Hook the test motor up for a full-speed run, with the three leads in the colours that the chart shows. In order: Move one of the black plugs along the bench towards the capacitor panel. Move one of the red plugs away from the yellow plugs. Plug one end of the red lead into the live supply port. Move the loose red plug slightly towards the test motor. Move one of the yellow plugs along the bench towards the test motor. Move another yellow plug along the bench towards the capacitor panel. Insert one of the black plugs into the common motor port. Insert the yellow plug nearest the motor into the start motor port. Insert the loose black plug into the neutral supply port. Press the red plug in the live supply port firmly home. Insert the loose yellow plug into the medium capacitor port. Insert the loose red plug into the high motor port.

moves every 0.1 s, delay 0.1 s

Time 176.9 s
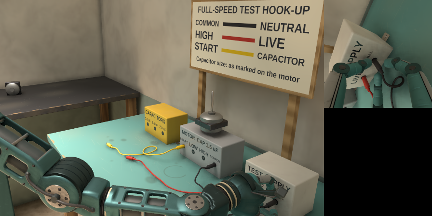C519 R565613405570554546455584470030t500476653i520511653m481511653e452585383

Rt500503499
R498501498
hold
hold
R500502500
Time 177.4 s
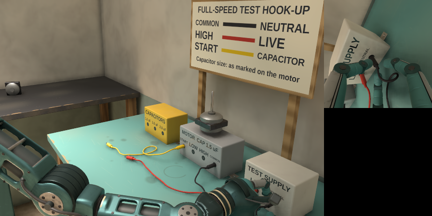C519 R563613403572551547458586472026t500479652i519511653m481511653e449588382

R500503501501500499500
R501504501
R501504501
R501502500
hold
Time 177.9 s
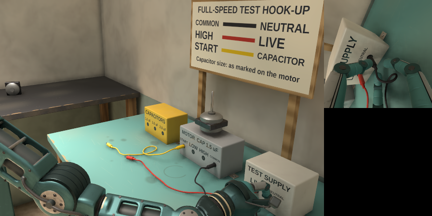C519 R563615403572549548459587473026t500479652i519511653m482511653e450587382

R500500500
Ri497498500m503498500
Ri495497500m505497500
hold
Ri495497500m505497500
Ri495497500m505497500
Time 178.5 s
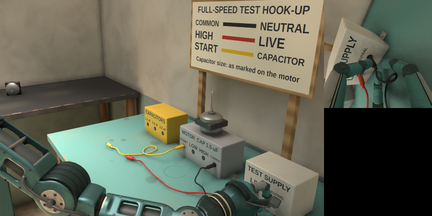C519 R563615403572549548459587473021t500479652i515509653m485509653e450587382

Ri495497500m505497500
Ri495497499m505497499
Ri495497499m505497499
Ri495497500m505497500
hold
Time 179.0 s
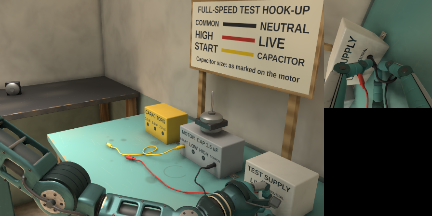C519 R563615403572549548459587473010t500479652i508505652m492505652e450587382

Rt500505498i494496496m506496496
Rt500506498
Rt500508498i492495495m508495495
R501500501i492496495m508495495
R501499502t500508497i491495495m509495495
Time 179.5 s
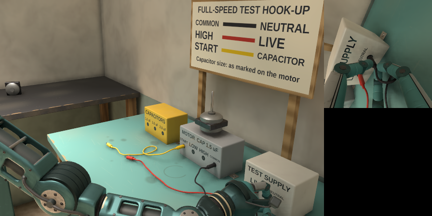C519 R563615404572549548459587473005t500480652i505503651m495503652e450587382

R503499503t500509497i490494494m510494494
R504500504t500510496i489494493m511494493
R505500504t500510496i489493493m512493492
R506500505t500511495i488493491m513492491
R506500506i487492491m514492491
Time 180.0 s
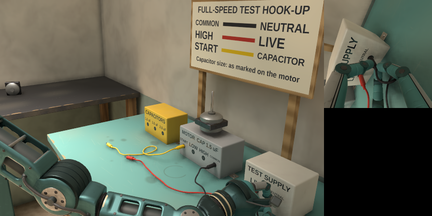C519 R564615404573549548459587473003t500481652i504503651m495503652e452586382

R507500506t500512495i486492490m515491490
Rt500513495i485491490m516491489
R506500506t500513495i484491489m517490488
R505500507t500514494i483490488m518489487
R505500506i482489487m519489486
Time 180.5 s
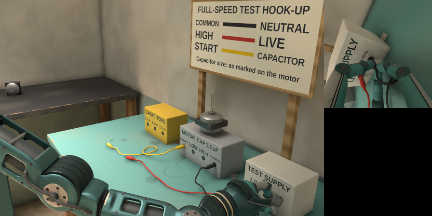C519 R564615404573549548459587473003t500482651i504503651m495503652e453584382

Rt500515493i481489486m520488485
hold
R502500504t500511496i488493491m513493490
R499500502t500503499i502501498m498501497
R499500502t500497501i513507501m488507500
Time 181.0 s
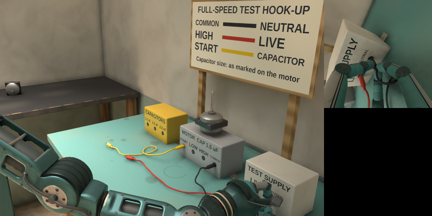C519 R564615404573549548459587473003t500482651i505503651m495503651e452585382

Rt500497501i514508501m486508501
R499500501t500496502i514508502m487507502
R498499498t500497501i506504501m494503501
R498495497t500499501i501501501m499501501
R497491496
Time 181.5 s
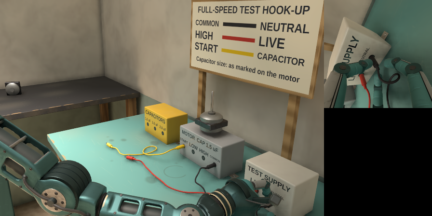C519 R563614404572550548459587473028t500478653i520511652m480511652e451587383

R494484495t500501500m501499500
R490480494
R489481496500499499500
R489486501
R487490507501498499500
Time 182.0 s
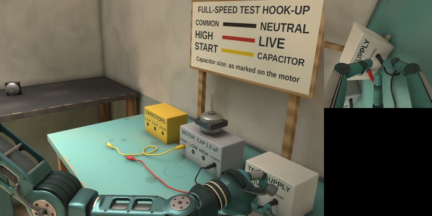C519 R559606402572549548459587472026t500479653i518511653m481511652e446592382

R484492512501498498500
R485498518
R489502523
R494505522500500501500
R497506518500501502500
